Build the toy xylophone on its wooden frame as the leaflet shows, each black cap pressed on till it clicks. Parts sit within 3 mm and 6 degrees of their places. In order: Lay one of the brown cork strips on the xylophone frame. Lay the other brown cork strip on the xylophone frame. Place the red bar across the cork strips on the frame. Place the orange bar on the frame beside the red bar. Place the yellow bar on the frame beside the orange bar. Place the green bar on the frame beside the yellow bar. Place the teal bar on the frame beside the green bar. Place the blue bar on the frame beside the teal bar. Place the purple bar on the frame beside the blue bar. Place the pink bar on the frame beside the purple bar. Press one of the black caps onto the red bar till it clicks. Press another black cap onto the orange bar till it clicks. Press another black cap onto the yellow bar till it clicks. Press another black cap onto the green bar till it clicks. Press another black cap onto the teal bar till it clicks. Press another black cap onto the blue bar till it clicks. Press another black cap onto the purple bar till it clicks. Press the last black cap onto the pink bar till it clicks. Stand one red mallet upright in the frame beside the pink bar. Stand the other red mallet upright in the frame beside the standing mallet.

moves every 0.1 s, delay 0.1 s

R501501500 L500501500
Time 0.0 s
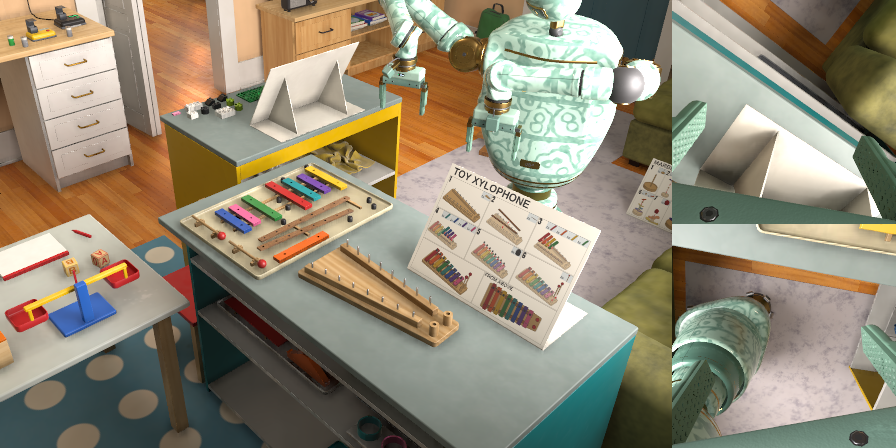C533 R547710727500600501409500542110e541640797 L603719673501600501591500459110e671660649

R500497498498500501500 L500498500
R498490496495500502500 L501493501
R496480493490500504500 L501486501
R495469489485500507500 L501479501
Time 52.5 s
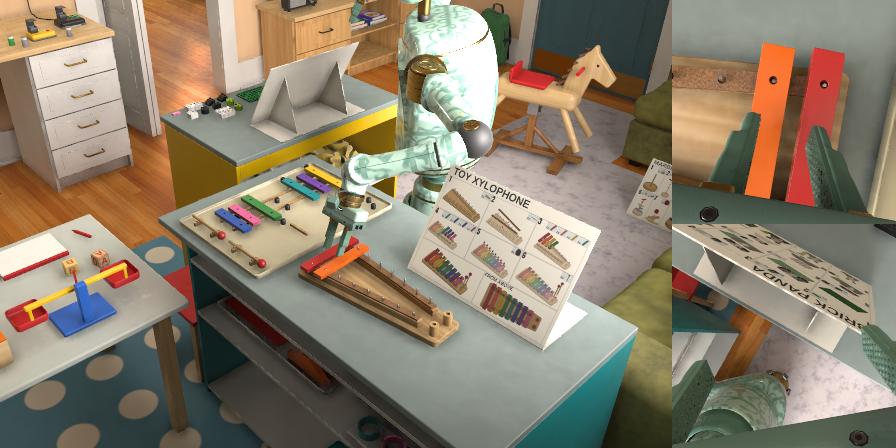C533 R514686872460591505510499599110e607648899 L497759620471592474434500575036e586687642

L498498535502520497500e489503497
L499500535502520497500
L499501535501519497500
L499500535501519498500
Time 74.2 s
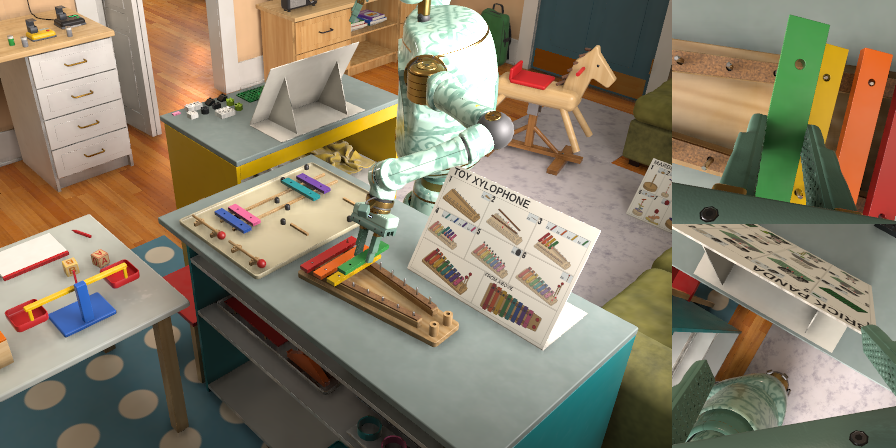C533 R514686872460591505510499599110e607648899 L517756605476594476429500570027e598684646

hold
hold
hold
L501501503500501500500
L501502503
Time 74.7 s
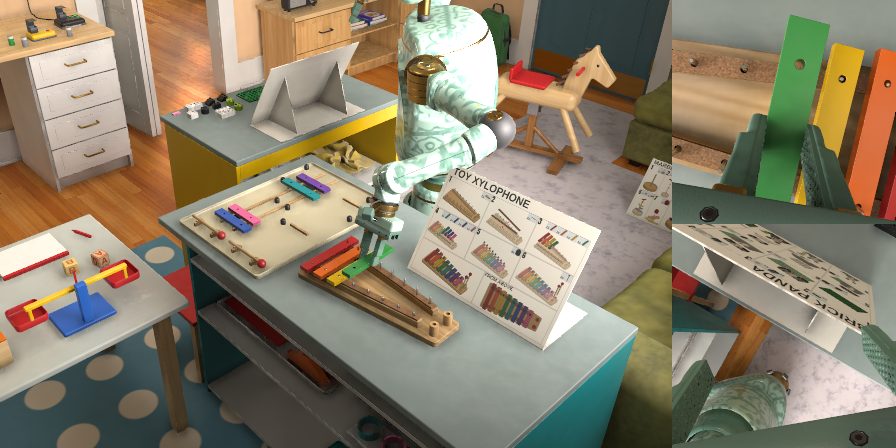C533 R514686872460591505510499599110e607648899 L518757603476594475429500570027e600684647

L501506503499501500500
L501511503
L501514504499501499500
L501513504499501499500
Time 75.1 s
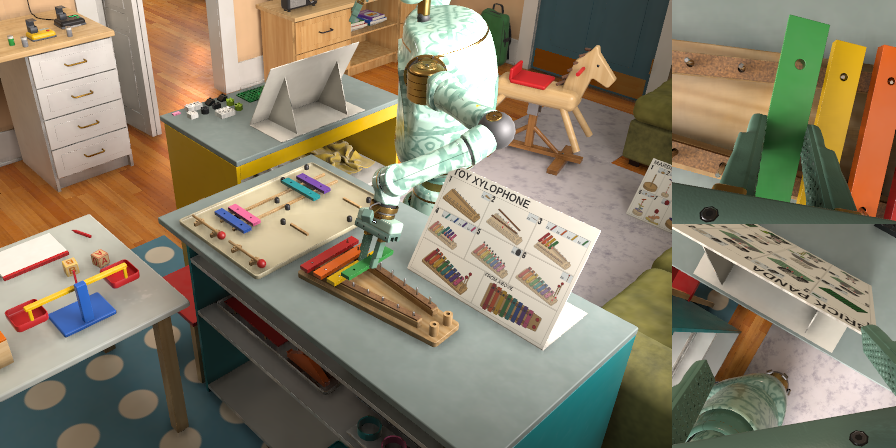C533 R514686872460591505510499599110e607648899 L518760603475594475430501571027e599684647

L501510503
L502508502
L502509502
L502512503
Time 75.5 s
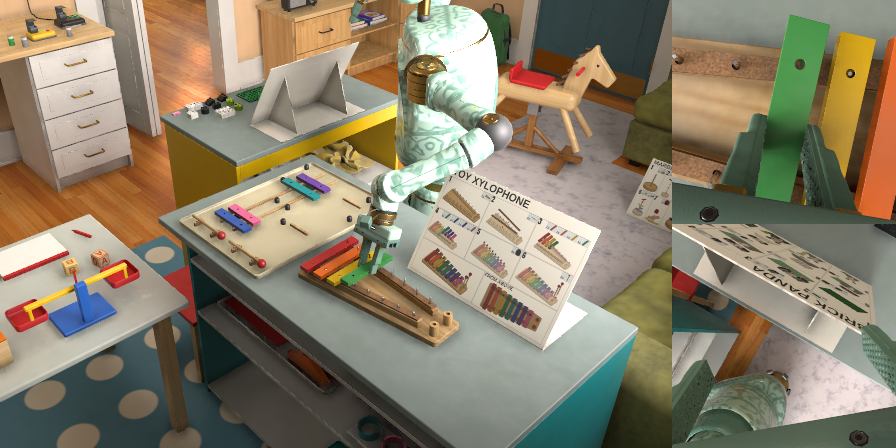C533 R514686872460591505510499599110e607648899 L518764604476594474430502572027e598685646

L502512503e483511493
L502510504
L502506503
hold
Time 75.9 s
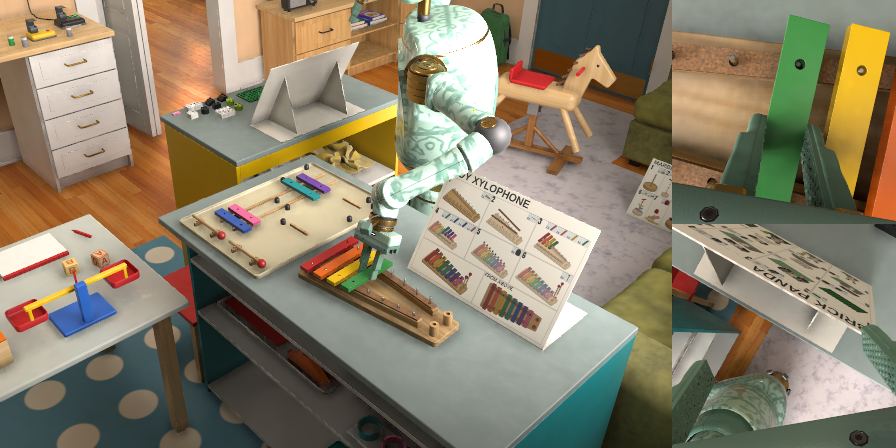C533 R514686872460591505510499599110e607648899 L518768603476594474430502572027e597687646

hold
hold
L501500502
hold
hold
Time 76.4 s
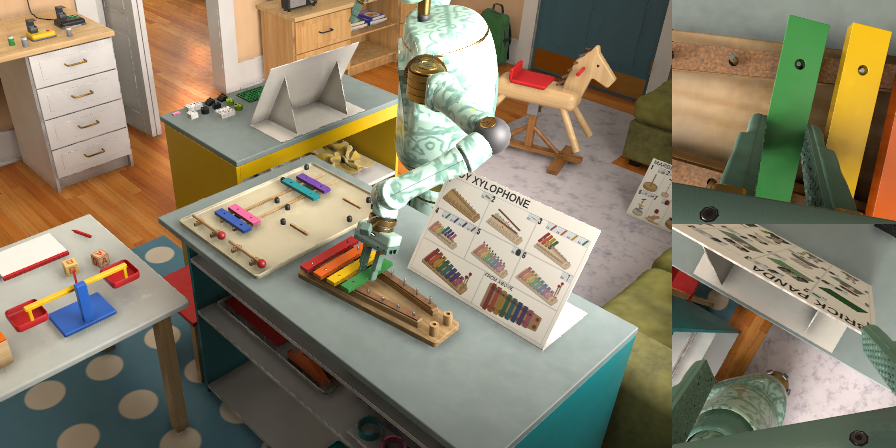C533 R514686872460592505510499599110e607648899 L518768603476594474430502572027e597687646

L502500503
L502500503500500500510
L502500503500500500509
hold
hold
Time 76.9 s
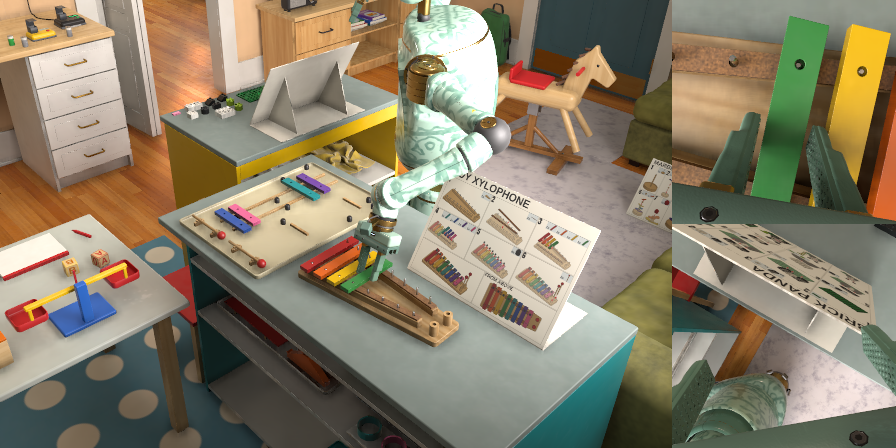C533 R514686872460591505510499599110e607648899 L518768603476594474430502572036e597687646

hold
L502492503
L502481505
L496476518500502500500
L489477533500505500500
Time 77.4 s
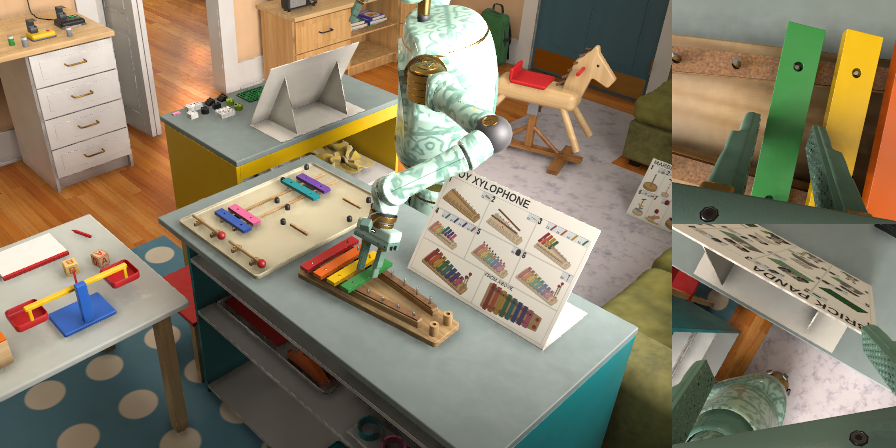C533 R514686872460591505510499599110e607648899 L518766603476593474430502572036e598686646

L483484544500511500500e485500493
L481492548501516500500e483503492
L481498549501519500500e478502490
L482501548501519500500e478503490
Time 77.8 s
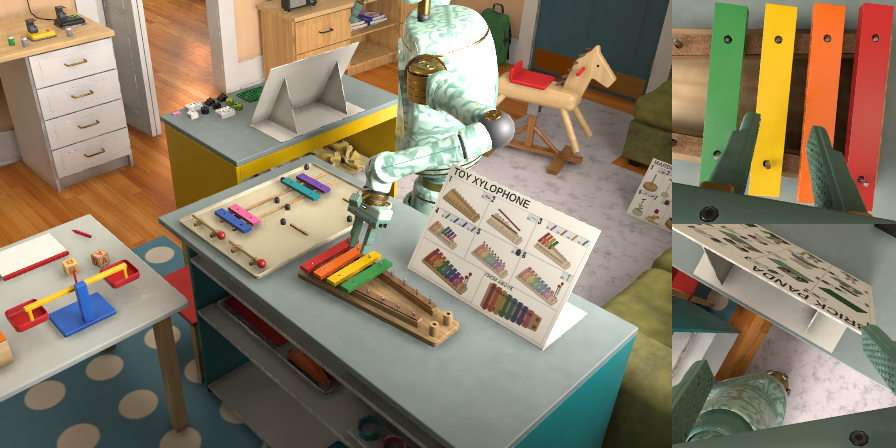C533 R514686872460591505510499599110e607648899 L512757619472593477441502581036e599683647

L482501548501520500500
L482501548501520500500
L482501548501520500500
L483502547501519500500
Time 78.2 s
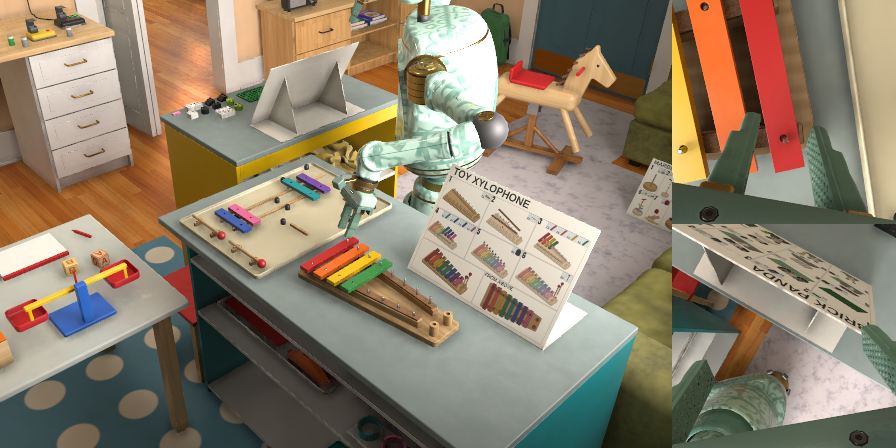C533 R514686872460591505510499599110e607648899 L503757639467594487466502594036e594683644

L484501547501519500500e466506490
L483501548500520499500
L483501548500520499500
L484502548501519500500
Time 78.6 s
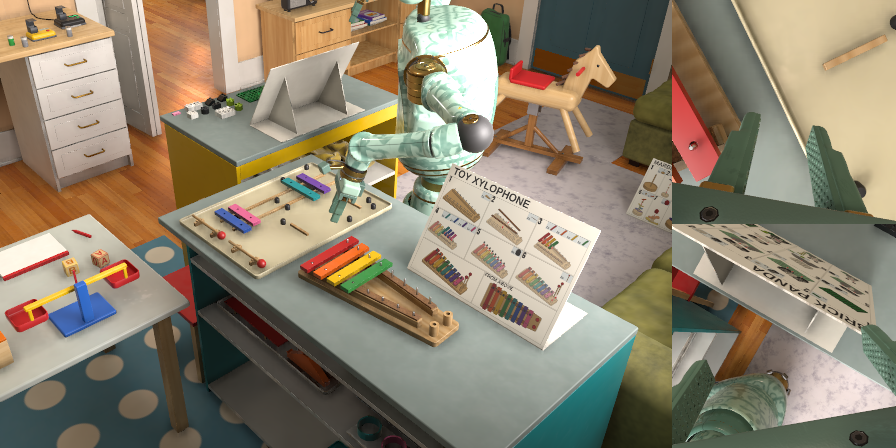C533 R514686872460591505510499599110e607648899 L496757658465594497494502600036e584683641

L484501548501519500500
L484501548500520500500
L484501548500520500500
L484502548501519499500
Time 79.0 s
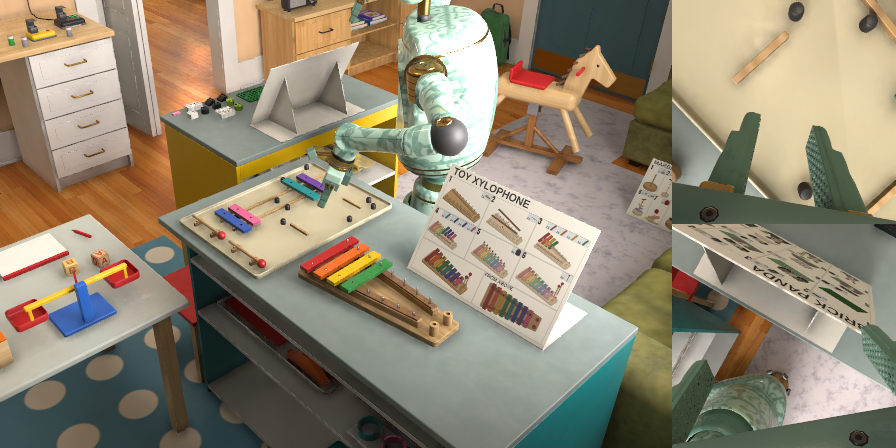C533 R514686872460591505510499599110e607648899 L488758677466594507523501597036e567684639

L485502547501519499500
L485501547500520500500
L485502548500520500500e454501510
L485504548500519499500
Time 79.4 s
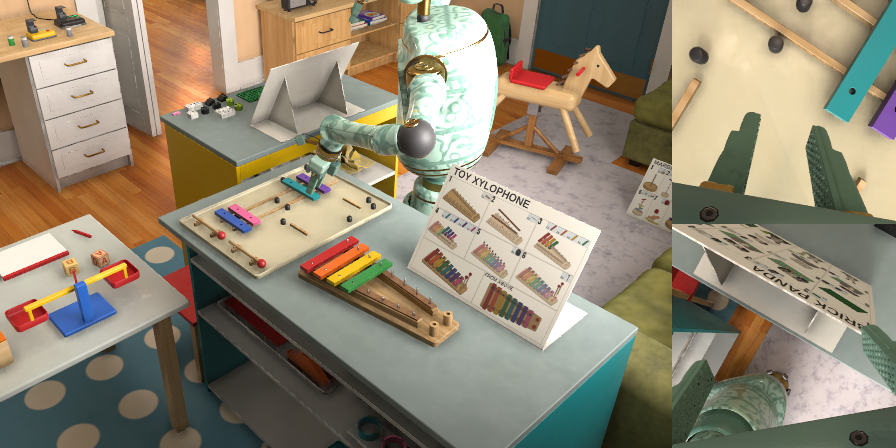C533 R514686872460591505510499599110e607648899 L481758696470594517549500587036e548686640

L484506548500517500500
L484511548500515500500
L487514539500510500500
L493517525
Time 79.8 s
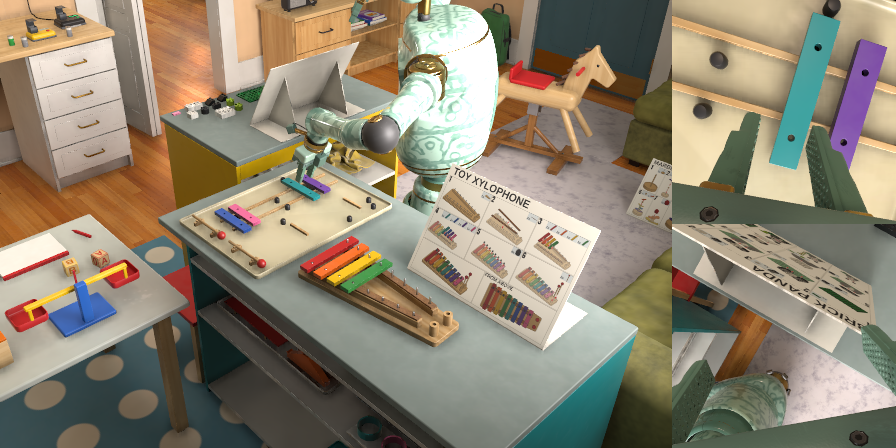C533 R514686872460591505510499599110e607648899 L474761716476594523570500572036e527687648

L499513512
hold
L502501502
L502501502500501500500
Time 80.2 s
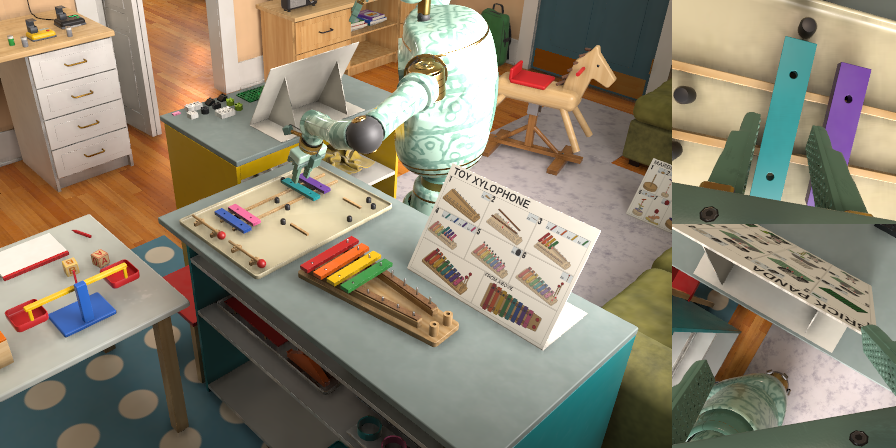C533 R514686872460591505510499599110e607648899 L472766722477594524572500570036e520689653

hold
hold
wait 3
L503501503
hold
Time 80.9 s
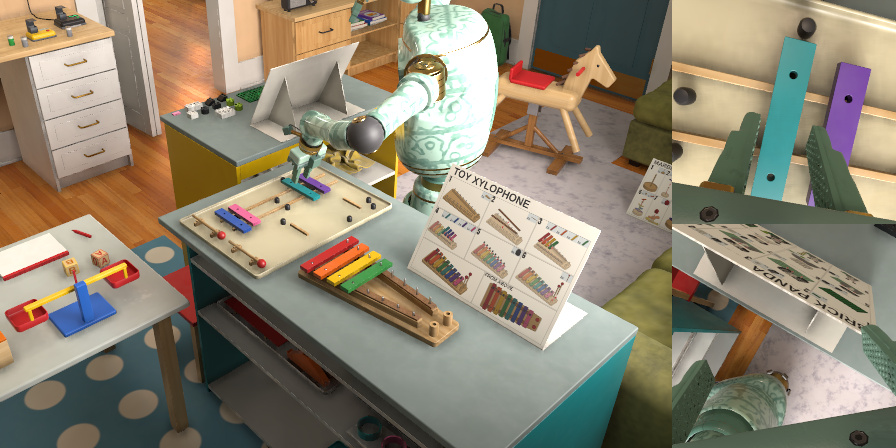C533 R514686872460591505510499599110e607648899 L472766722477594525572500569036e520689652

hold
hold
L502507502
L503513501
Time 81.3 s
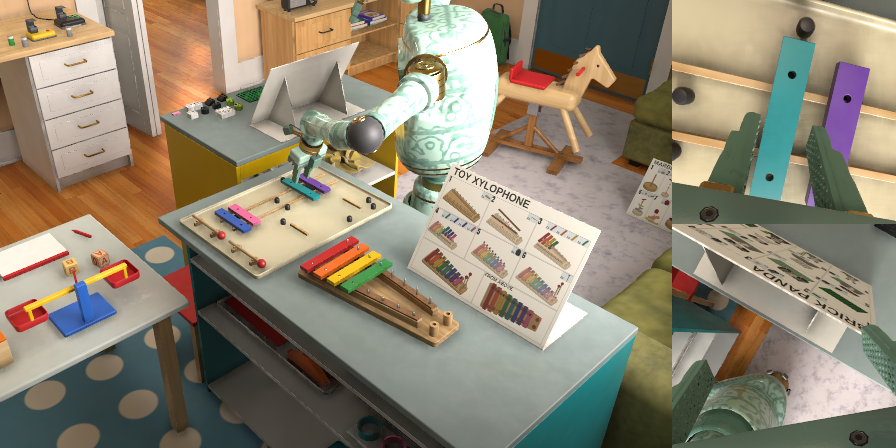C533 R514686872460591505510499599110e607648899 L472766722477594525572500569036e520689653

L503519501
L502520501
L502517502
L503512502
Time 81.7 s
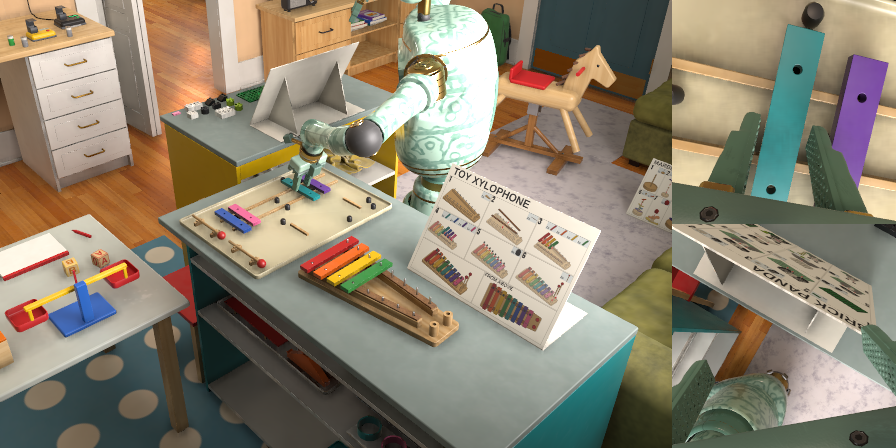C533 R514686872460591505510499599110e607648899 L472773722477594525572500569036e519692653

L503507502
hold
hold
L502501502500500499464
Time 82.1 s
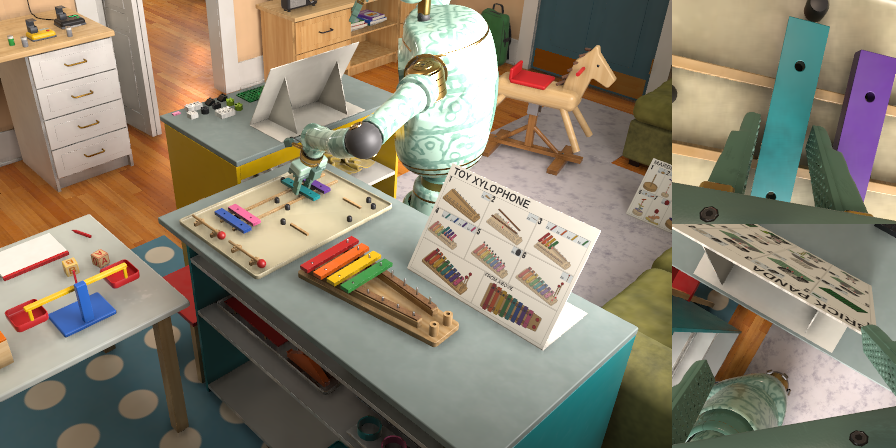C533 R514686872460591505510499599110e607648899 L472776722477594525572500569036e519694654

Le502497498
hold
hold
L503498503
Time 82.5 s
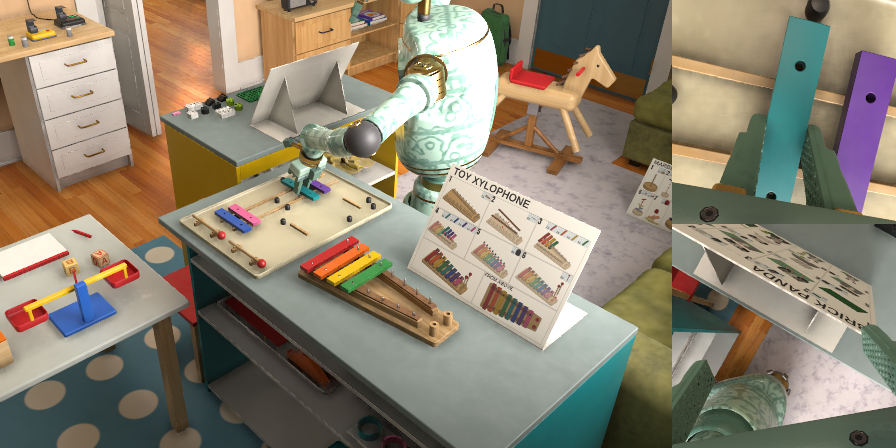C533 R514686872460591505510499599110e607648899 L472776722477594525572499569027e519693654

L503489502
L503478500
L507469490500498500500
L513467479500494500500
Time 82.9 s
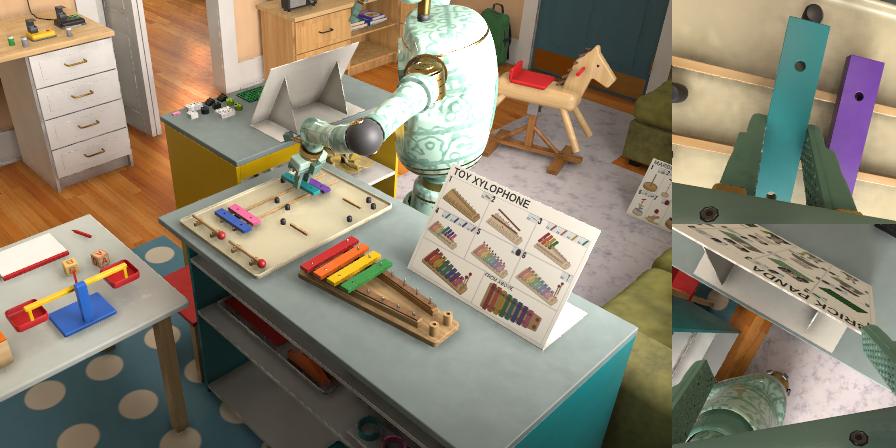C533 R514686872460591505510499599110e607648899 L472769721477594525572499569027e520691653

L518474468500489500500
L520483461499485499500
L521491457499483499500
L521495456500482500500
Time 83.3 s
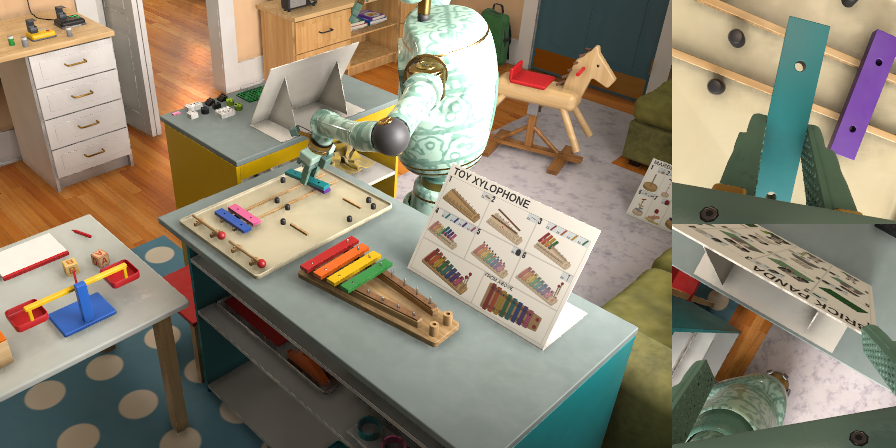C533 R514686872460591505510499599110e607648899 L479759706473594521559499581027e535686644

L522498456500481500500
L522499456499481499500
L522500457499482499500e546498496
L521500457499482500500e545500499
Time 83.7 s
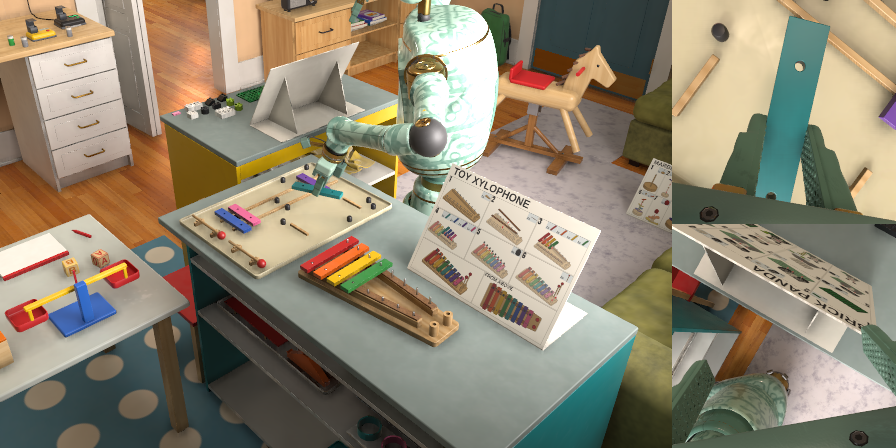C533 R514686872460591505510499599110e607648899 L487757687468594513535499594027e557684639

L521500457500482500500e543501502
L521499457500481500500
L522500456500481499500
L521500456499482499500
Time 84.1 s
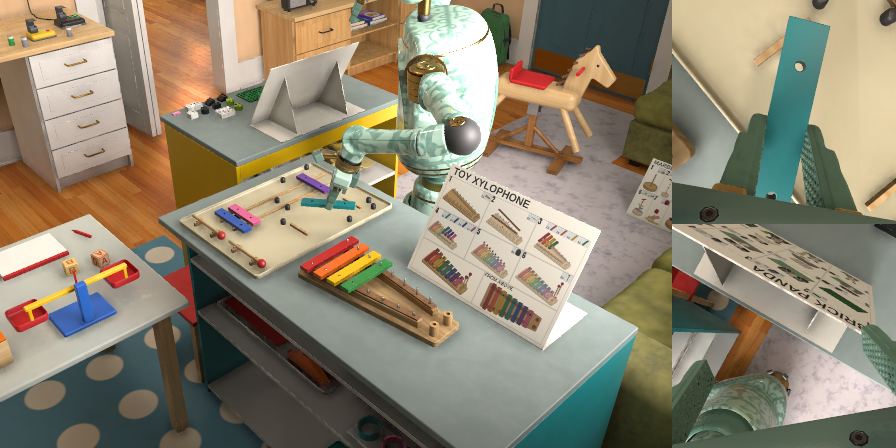C533 R514686872460591505510499599110e607648899 L495757668466594504509499600027e578684640

L521499457499482500500
L522499457499482500500e519501506
L522499456500482500500e515505506
L522499456500481500500
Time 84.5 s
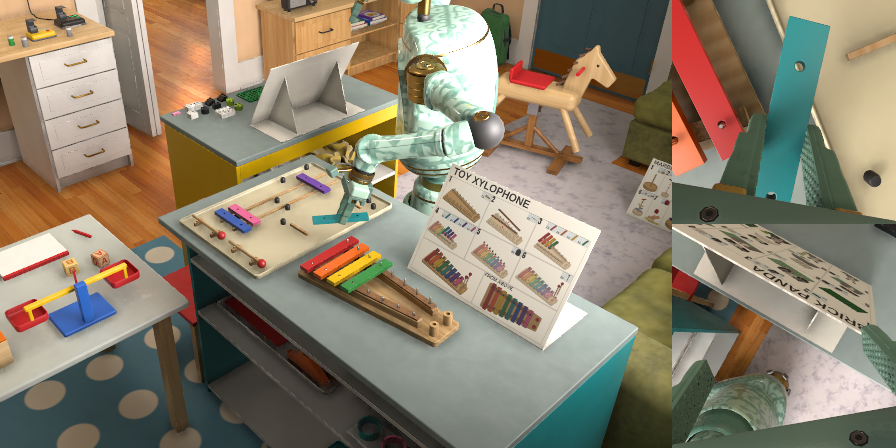C533 R514686872460591505510499599110e607648899 L503756648466594494482499598027e592682644

L521499457500481500500
L522499457500482500500
L522499457499482500500e499505499
L522499456499482500500e495506497
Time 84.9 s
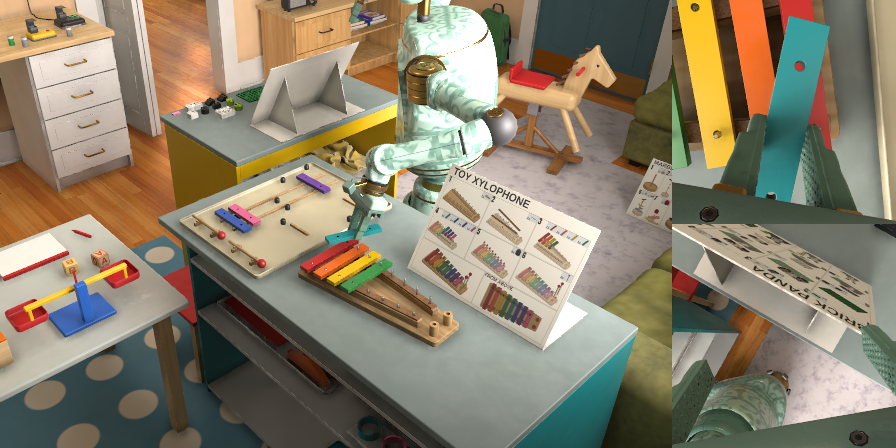C533 R514686872460591505510499599110e607649899 L512756629469594486456499590027e601682648

L522499457500482500500e491505495
L523500457500482499500e487505493
L523500457499485500500e485508492
L522502458499489500500
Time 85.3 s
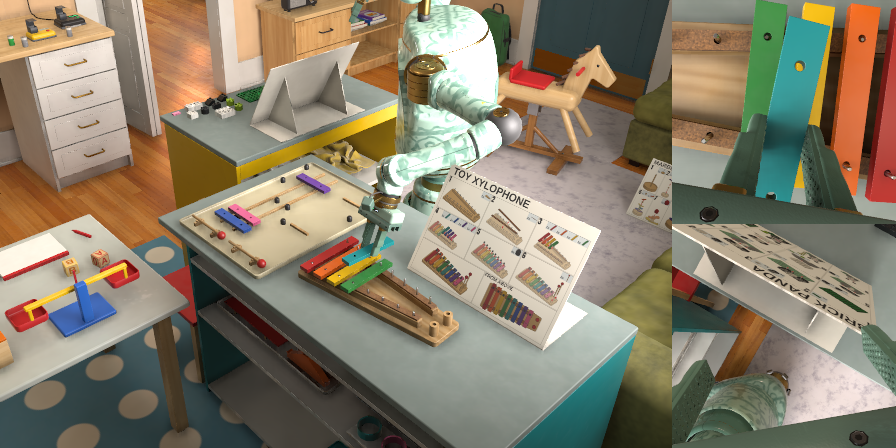C533 R514686872460591505510499599110e607648899 L521756610474594479435499576027e604683649

L518504467500494500500
L512505479
L506504491499499500500
L503502499
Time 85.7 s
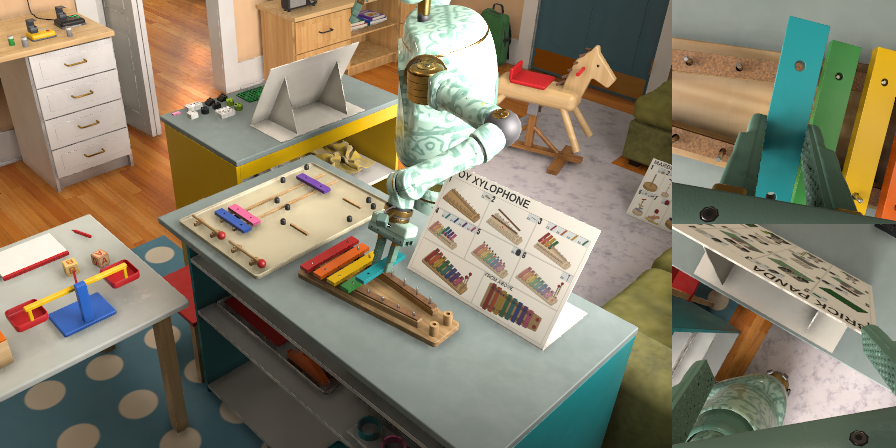C533 R514686872460591505510499599110e607648899 L527757596476594476429499570027e604684649

hold
hold
L501506503
L500512504500501499500
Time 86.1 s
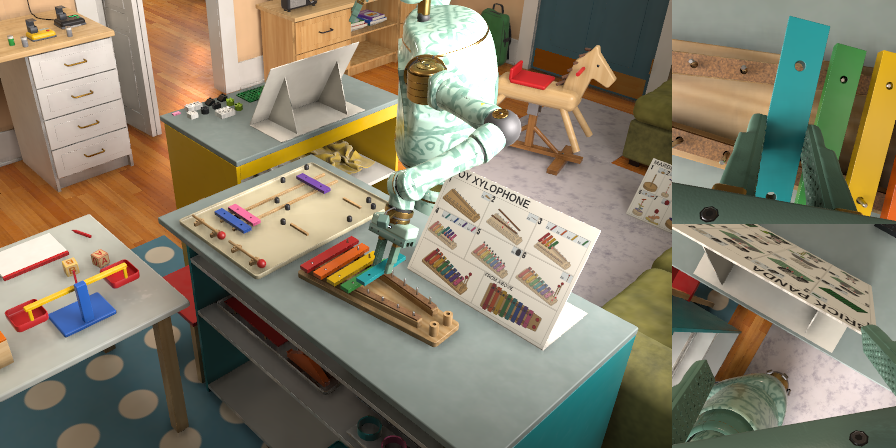C533 R514686872460591505510499599110e607648899 L527758596476594476429500570027e604684649

L500513503
L501512503500500499500
L502510503
L502508503
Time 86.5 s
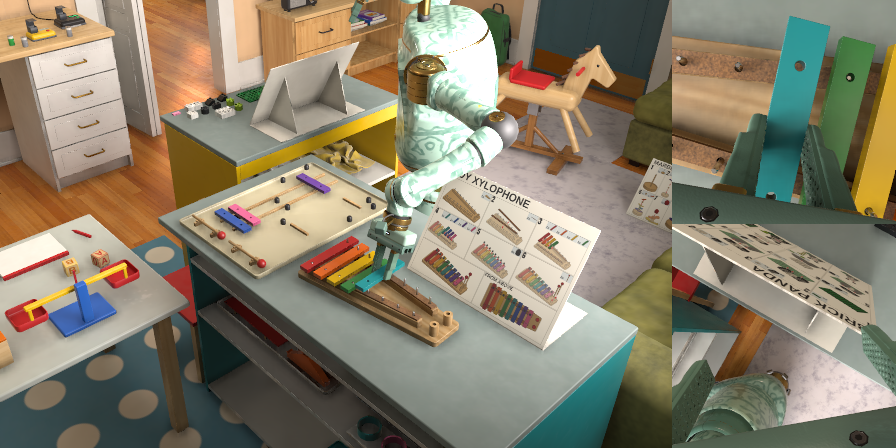C533 R514686872460591505510499599110e607648899 L526763596477594476429501571027e602685648

L501509503e481512491
L501512503500500500500
L502512503
L502510503
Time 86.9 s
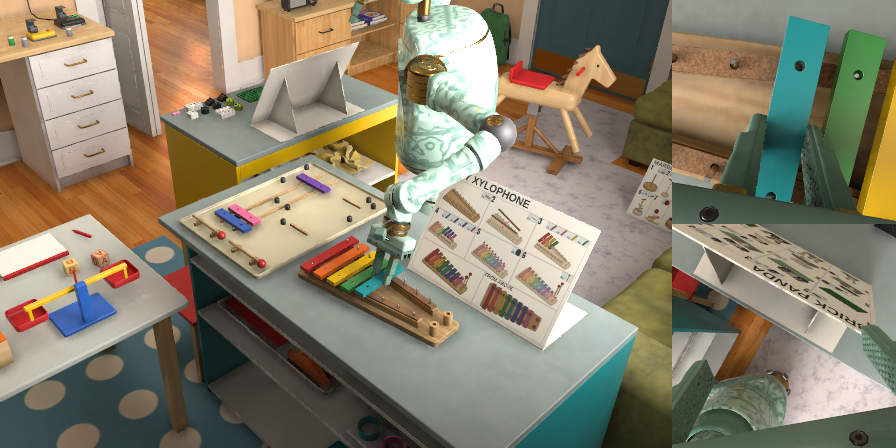C533 R514686872460591505510499599110e607648899 L526767596477594475429501571027e601687648

L502506503
hold
hold
L502501503500500500510
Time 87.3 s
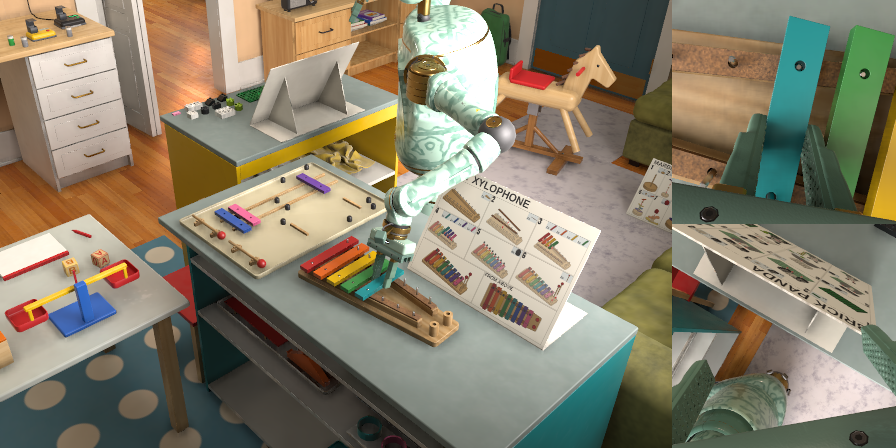C533 R514686872460591505510499599110e607648899 L526769596477594475429501571027e600688648

L502501503500500500509
hold
hold
L502495503
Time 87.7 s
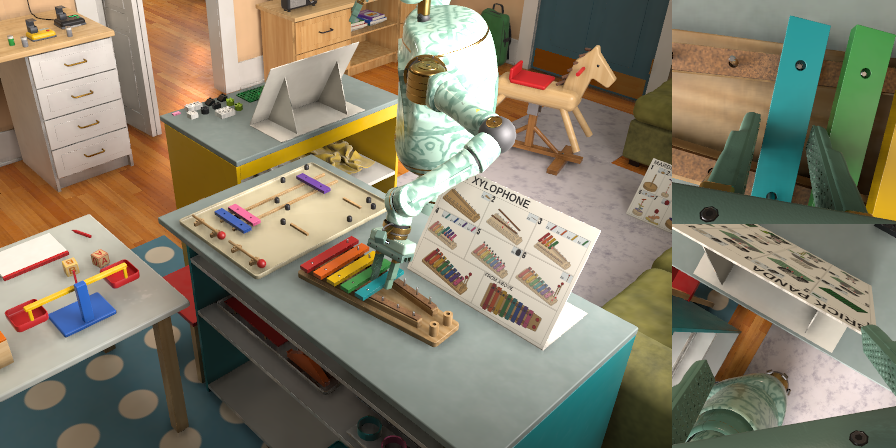C533 R514686872460591505510499599110e607648899 L526769596477594475429502571036e601688648

L502484503
L495476508501501500500
L482474517501503500500e479496489
L471480525500507500500e474500487
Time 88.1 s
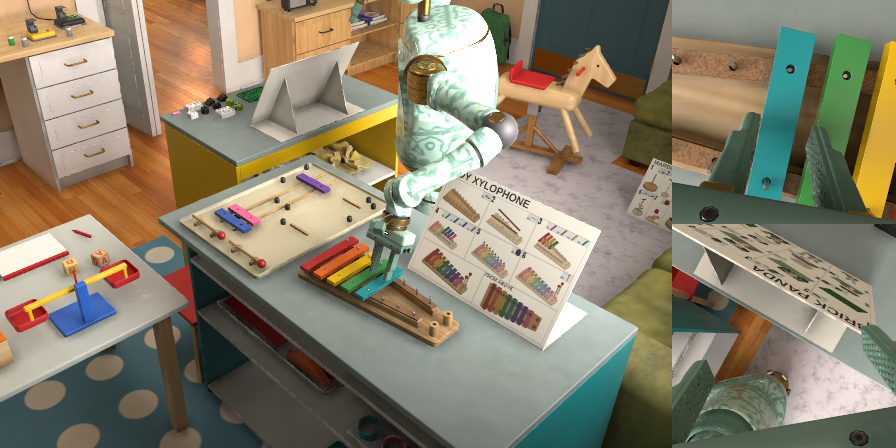C533 R514686872460591505510499599110e607648899 L525761598477594476430501571036e602685648

L464489530500512500500e468502485
L462496532500516500500e463504484
L463499532501518500500e462505485
L464500532501518500500e461505486
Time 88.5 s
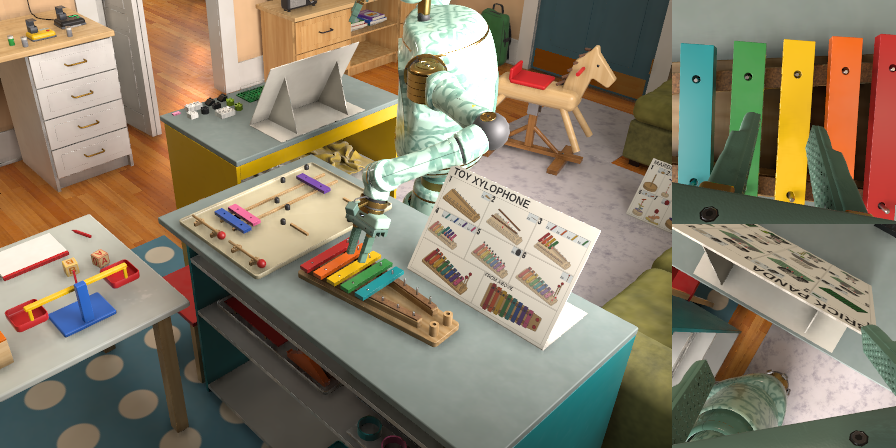C533 R514686872460592505510499599110e607648899 L511757608474594479442502581036e596684645

L465500532500518500500
L465501532500518500497
L465501532501519500500
L465501531501519501500
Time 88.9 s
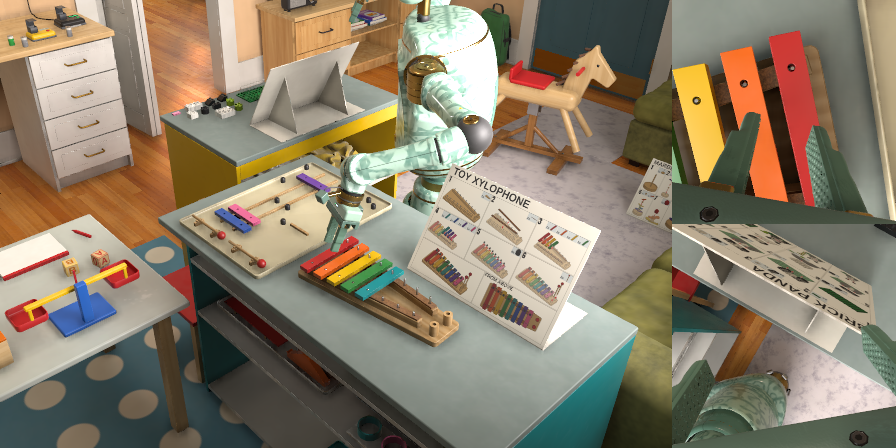C533 R514686872460591505510499599110e607649899 L494757622469594488468502595036e585684641

L465500531501518501500
L466500532500518500500
L466501532500518500500
L466501532501518500500
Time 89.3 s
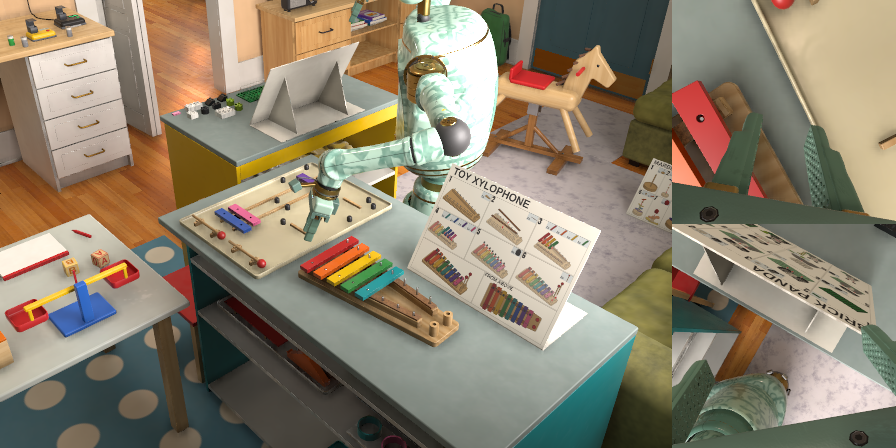C533 R514686872460591505510499599110e607648899 L478758634467594497495501600033e571684639

L466500532501518500500
L467500532500518500500
L467500532500518500500
L467500532500518500500e449500509
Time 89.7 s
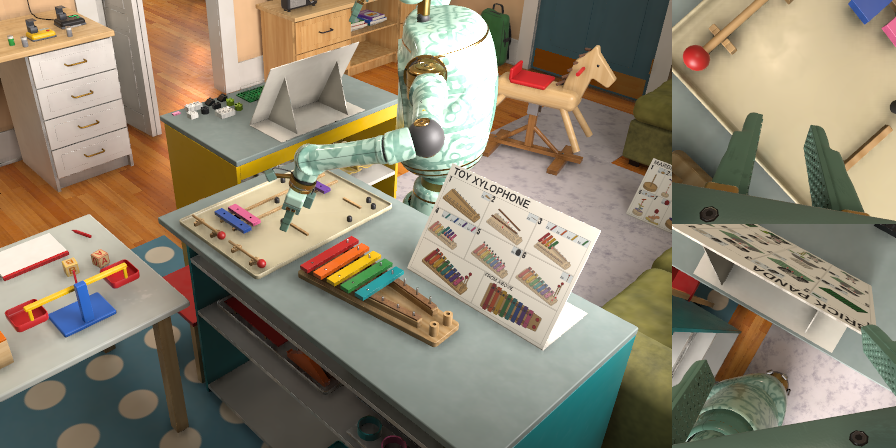C533 R514686872460591505510499599110e607648899 L463758647468594507522500598033e556685639

L467500532501519500500
L467500531500519500500
L468502532500518500500
L468501532500518500500
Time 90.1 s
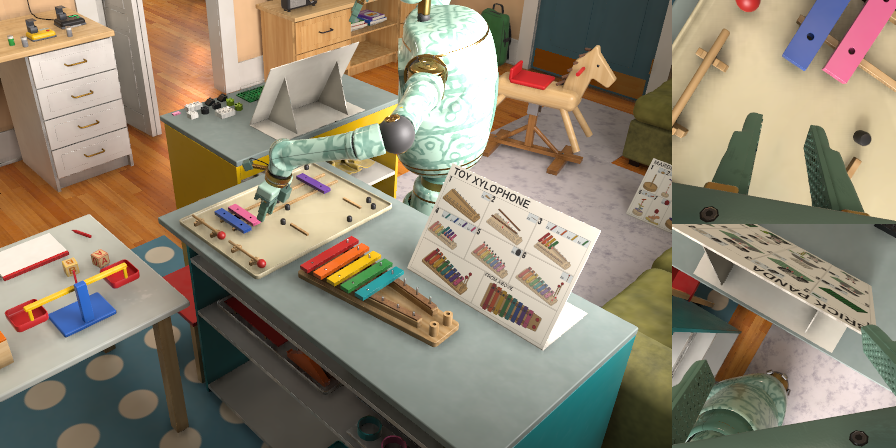C533 R514686872460591505510499599110e607648899 L448758659471594516547500588033e538684643

L469502531500518500500
L468504531500516500500
L467508532500513500500
L472512527500509501500
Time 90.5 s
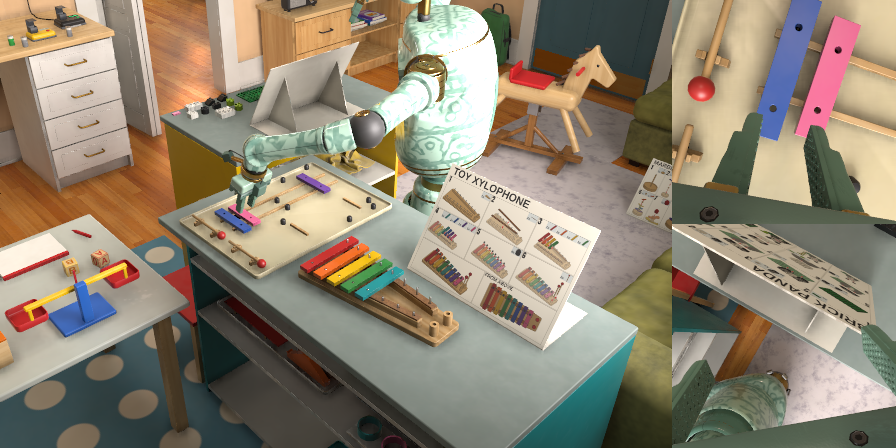C533 R514686872460591505510499599110e607648899 L435760670476594522566499575033e521685652

L483516519500504501500
L494513510
L501506504
hold
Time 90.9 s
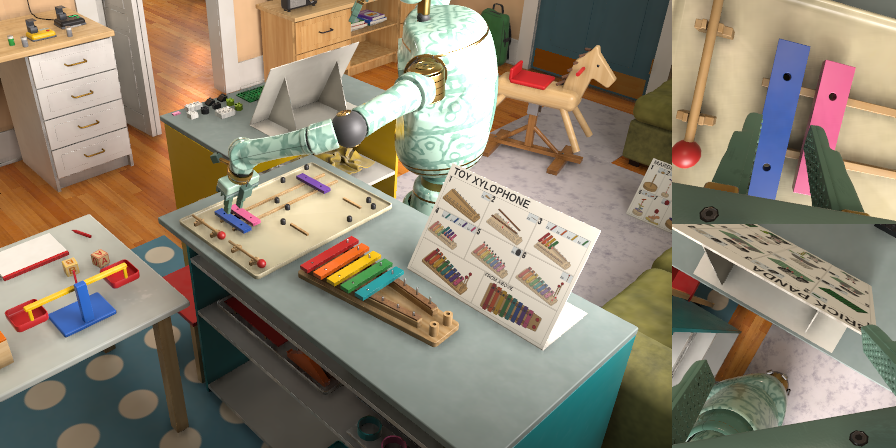C533 R514686872460591505510499599110e607648899 L425766678477594525572499570033e510689661

hold
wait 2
L504499501
L503498501
hold
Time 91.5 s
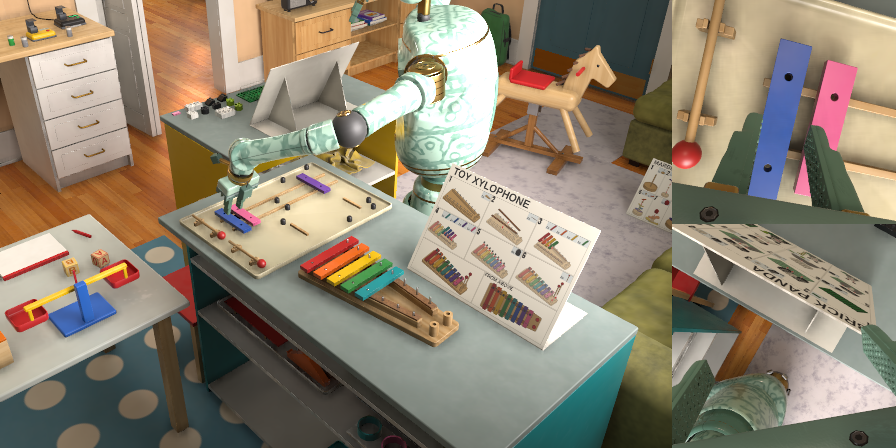C533 R514686872460591505510499599110e607648899 L425766677477594525572499570033e510689661

hold
hold
L504505502499501500500
L503512502
L503518502
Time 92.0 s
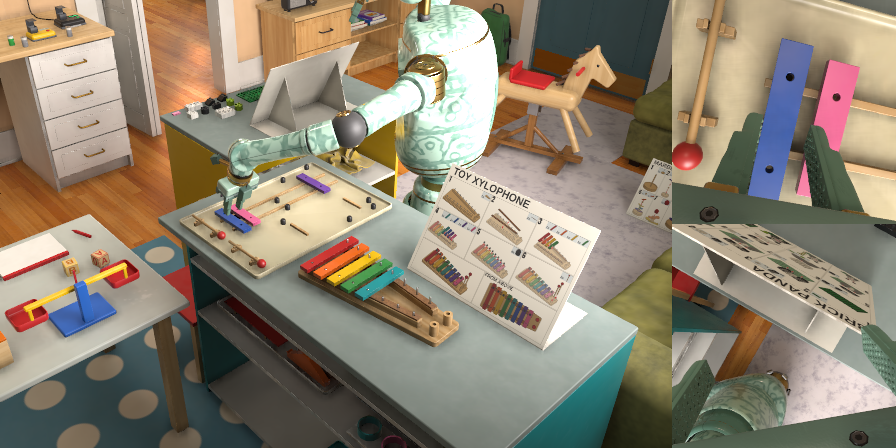C533 R514686872460591505510499599110e607648899 L425767677477594525572499569033e510690661

L503519502500501500500
L504516502
L505511502
L505505502499500500500
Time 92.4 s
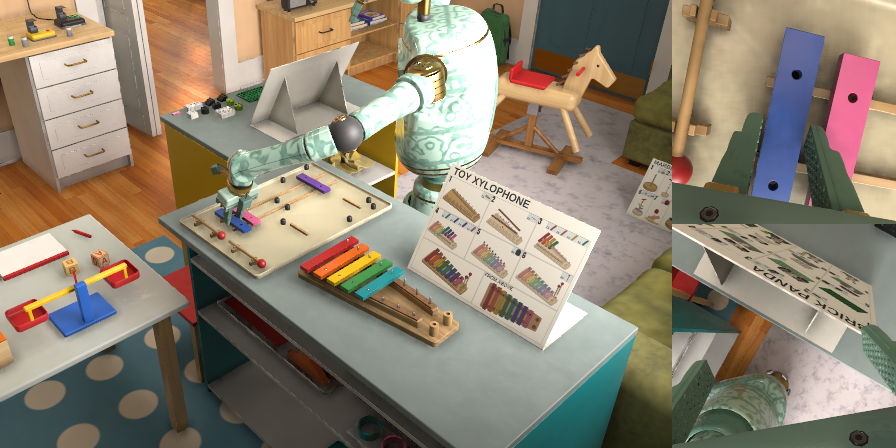C533 R514686872460591505510499599110e607648899 L425774677477594525573499568033e508694664

L504501502
hold
hold
L505498503499500500467
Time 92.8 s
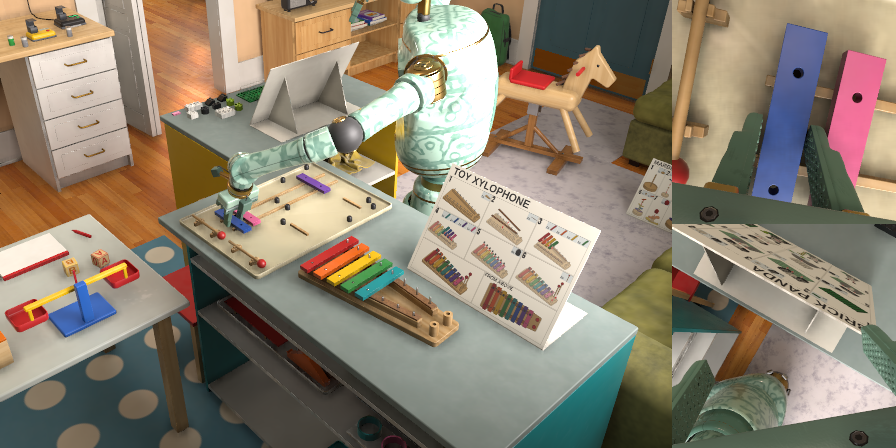C533 R514686872460591505510499599110e607648899 L425776677477594525573499568033e508695664

hold
L504498502
hold
L504497502
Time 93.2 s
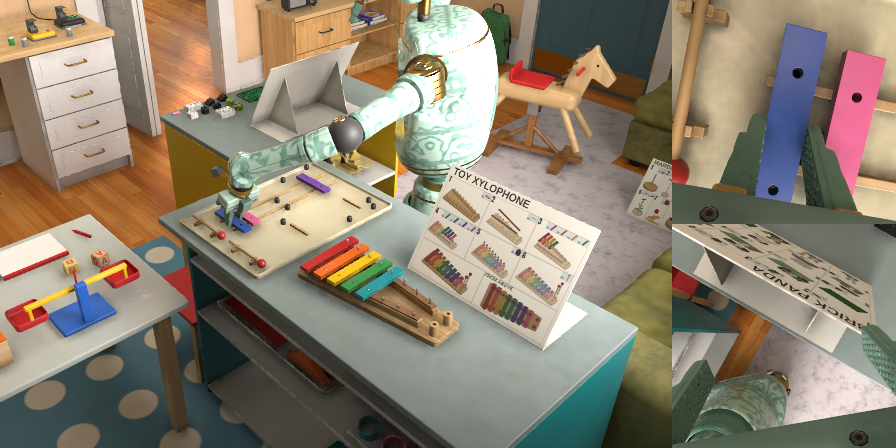C533 R514686872460591505510499599110e607648899 L425776677477594525573500568027e508695664

L505487502
L506475501500499500500
L514467495500497499500e505488493
L524465486500494499500e517485483
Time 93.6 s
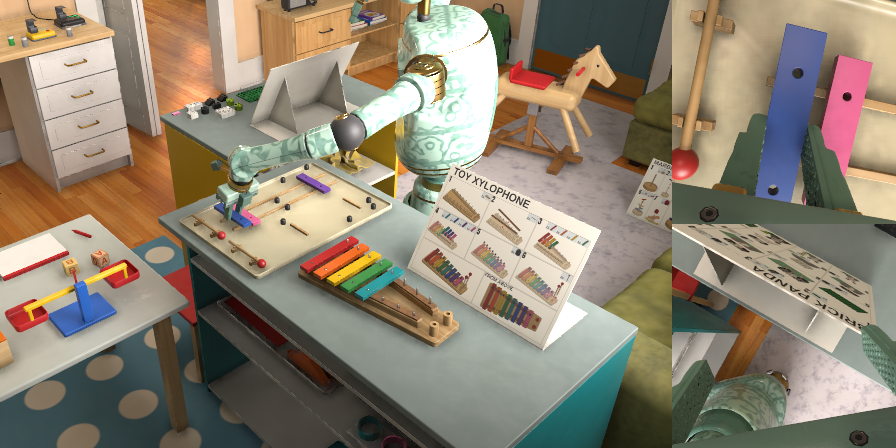C533 R514686872460591505510499599110e607648899 L425771677477594525573500569027e509692662

L533471478500490500500e526486477
L540481473500485499500e533493476
L543490470500483499500
L543495469500482499500
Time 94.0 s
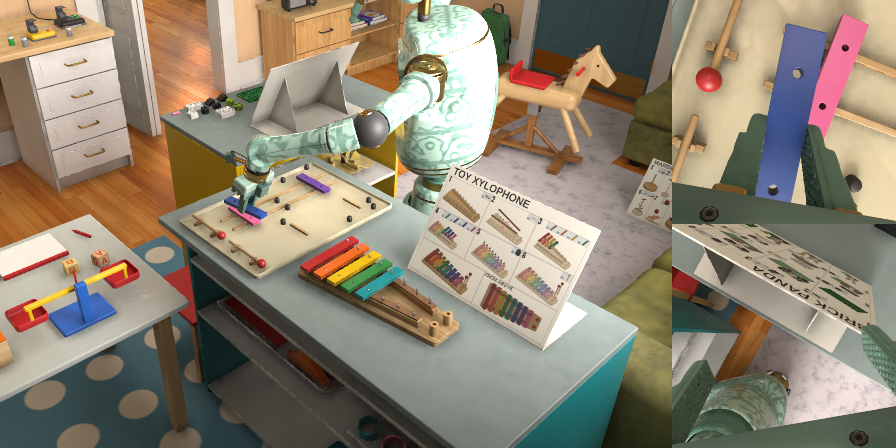C533 R514686872460591505510499599110e607648899 L438759666473594520560500580027e523684650

L542498469500481499500
L542499469500481499500
L543499470500482499500
L543499470500482499500
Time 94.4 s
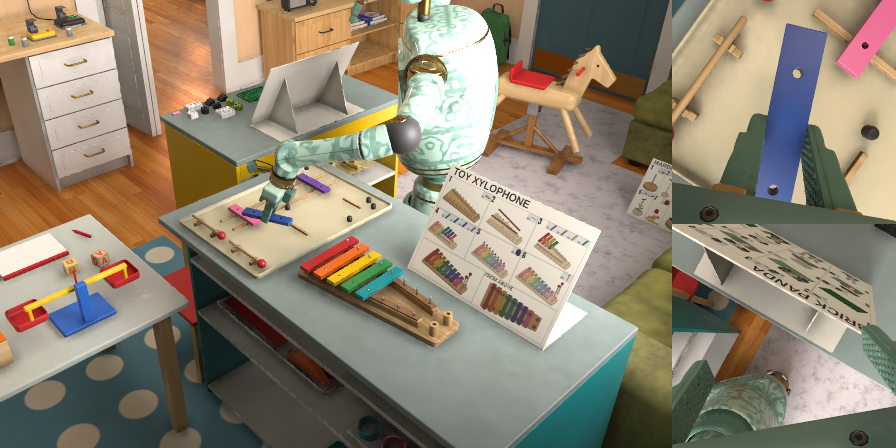C533 R514686872460591505510499599110e607648899 L454757652468594512536500593027e542684642

L542500470500482499500
L542500471500481499500
L542499471500481499500
L542499470500482500500e527503499
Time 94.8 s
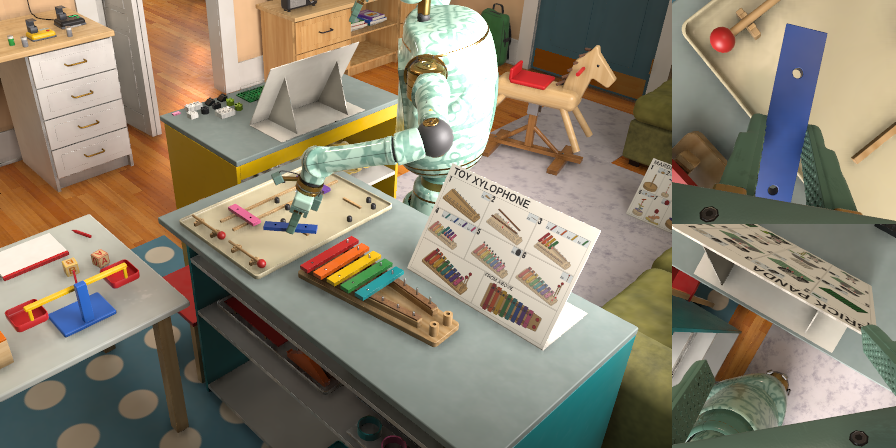C533 R514686872460591505510499599110e607648899 L471757638466594503509500600027e561684639

L542499470500482500500e525506501
L542499471501482500500
L542499471501482499500
L542500470500482499500
